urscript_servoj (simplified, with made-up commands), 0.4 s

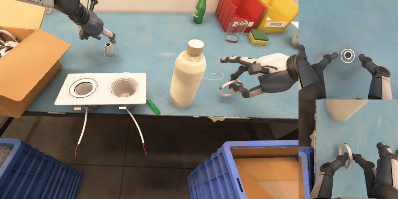R joints 144 74 65 126 -95 -49 40, 625 -253 829, 44 38 -82, 85 13 52, 0, tips 0 -6 145, 23 78 145, 0 7 146, -23 86 142. L joints 151 22 33 75 -54 -26 102, 872 208 829, 54 -19 -82, -34 -94 0, 54, tips 0 37 145, 23 -102 129, 0 -35 146, -23 -102 129. Torso joints 45. Camera 306 2 1159, 60 2 -80, 3 -100 0
right: servoj([2.5123, 1.2997, 1.1394, 2.2022, -1.6522, -0.8578, 0.6977])
right: rq_move(255)
right: set_thumb([0.000, -0.006, 0.145])
right: set_index([0.023, 0.078, 0.145])
right: set_middle([0.000, 0.007, 0.146])
right: set_ring([-0.023, 0.086, 0.142])
left: servoj([2.6426, 0.3920, 0.5675, 1.3027, -0.9383, -0.4537, 1.7758])
left: rq_move(146)
left: set_thumb([0.000, 0.037, 0.145])
left: set_index([0.023, -0.102, 0.129])
left: set_middle([0.000, -0.035, 0.146])
left: set_ring([-0.023, -0.102, 0.129])
set_torso([0.045])

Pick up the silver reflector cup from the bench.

right: servoj([2.4606, 1.2778, 1.1396, 2.1752, -1.6956, -0.8182, 0.7137])
right: set_thumb([0.000, 0.002, 0.141])
right: set_middle([0.000, -0.007, 0.141])
right: set_ring([-0.023, 0.087, 0.141])
left: servoj([2.5778, 0.3689, 0.5453, 1.2738, -0.9402, -0.3921, 1.7775])
left: rq_move(164)
left: set_thumb([0.000, 0.032, 0.145])
left: set_middle([0.000, -0.030, 0.146])
set_torso([0.044])
